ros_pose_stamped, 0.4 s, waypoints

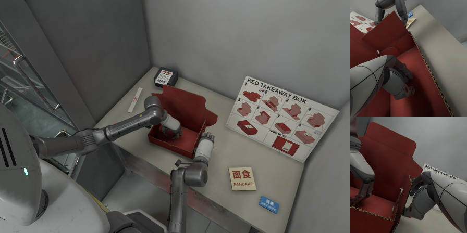R 602 -130 894, 52 28 -81, 84 0 54, 42, tips 14 22 134, 25 80 135, 6 80 135, -11 80 131. L 590 43 821, -4 12 -99, -30 94 13, 21, tips 16 -32 134, 25 -69 135, 6 -70 135, -12 -70 132. Base. Camera 119 -300 1827, 48 32 -82, 53 -85 -2
right_pose: {position: {x: 0.6020, y: -0.1295, z: 0.8940}, orientation: {x: 0.644, y: 0.699, z: 0.294, w: 0.102}}
right_gripper: {position: 0.0419}
right_thumb: {thumb_x: 0.0139, thumb_y: 0.0221, thumb_z: 0.1337}
right_index: {index_x: 0.0252, index_y: 0.0804, index_z: 0.1351}
right_middle: {middle_x: 0.0064, middle_y: 0.0800, middle_z: 0.1353}
right_ring: {ring_x: -0.0111, ring_y: 0.0804, ring_z: 0.1309}
left_pose: {position: {x: 0.5903, y: 0.0433, z: 0.8206}, orientation: {x: 0.155, y: -0.986, z: -0.064, w: 0.009}}
left_gripper: {position: 0.0213}
left_thumb: {thumb_x: 0.0155, thumb_y: -0.0321, thumb_z: 0.1340}
left_index: {index_x: 0.0247, index_y: -0.0694, index_z: 0.1351}
left_middle: {middle_x: 0.0063, middle_y: -0.0697, middle_z: 0.1353}
left_ring: {ring_x: -0.0117, ring_y: -0.0698, ring_z: 0.1315}
base: {forward: 0.0000, left: 0.0000, turn_left: 0.000}

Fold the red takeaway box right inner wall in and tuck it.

right_pose: {position: {x: 0.5980, y: -0.1121, z: 0.8934}, orientation: {x: 0.615, y: 0.734, z: 0.251, w: 0.142}}
right_gripper: {position: 0.0417}
right_thumb: {thumb_x: 0.0141, thumb_y: 0.0220, thumb_z: 0.1338}
right_index: {index_x: 0.0255, index_y: 0.0802, index_z: 0.1352}
right_middle: {middle_x: 0.0064, middle_y: 0.0802, middle_z: 0.1354}
right_ring: {ring_x: -0.0112, ring_y: 0.0803, ring_z: 0.1309}
left_pose: {position: {x: 0.5865, y: 0.0465, z: 0.8066}, orientation: {x: 0.153, y: -0.985, z: -0.076, w: 0.013}}
left_gripper: {position: 0.0292}
left_thumb: {thumb_x: 0.0159, thumb_y: -0.0320, thumb_z: 0.1341}
left_index: {index_x: 0.0277, index_y: -0.0835, index_z: 0.1381}
left_middle: {middle_x: 0.0064, middle_y: -0.0694, middle_z: 0.1356}
